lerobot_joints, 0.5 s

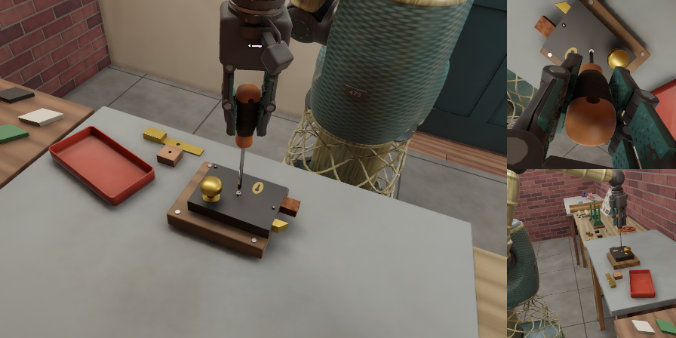R joints 160 -6 12 90 1 -69 160, 733 -53 229, 1 0 -100, 55 -84 1, 30. Torso joints 435. Camera 1107 143 540, -65 -30 -70, -49 87 8
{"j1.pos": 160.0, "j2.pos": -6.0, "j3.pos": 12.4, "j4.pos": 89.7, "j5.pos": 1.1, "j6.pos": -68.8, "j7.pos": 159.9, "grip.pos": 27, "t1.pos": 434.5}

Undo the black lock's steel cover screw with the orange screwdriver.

{"j1.pos": 159.7, "j2.pos": -6.0, "j3.pos": 12.3, "j4.pos": 90.1, "j5.pos": 1.0, "j6.pos": -68.3, "j7.pos": 159.7, "grip.pos": 1, "t1.pos": 434.5}
